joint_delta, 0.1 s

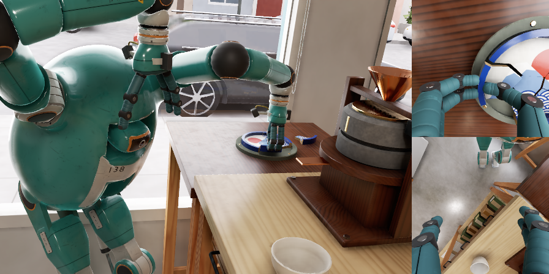R joints 151 75 -79 119 132 -98 -9, 345 -139 246, 0 0 -100, 0 100 0, 126, tips 0 -75 146, 12 74 147, -12 74 147. L joints 142 3 118 125 -100 -79 -145, 391 381 30, 4 -8 -100, -62 78 -8, 4, tips 0 12 129, 12 -9 130, -12 -9 130. Torso joints 379. Base. Camera 889 -730 513, -52 77 -36, 81 59 9

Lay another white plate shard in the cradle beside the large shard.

L496500504502506503496496t500493496i500506497m500506497 B500500500
